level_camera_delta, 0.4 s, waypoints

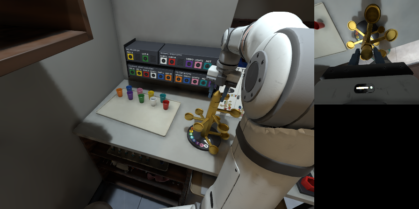R 250 351 482, 0 100 0, 83 0 -55, 40. Base. Head -6 39. Camera 621, 0 63 77, 100 0 0

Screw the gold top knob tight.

R500500500500498500460 B500500500
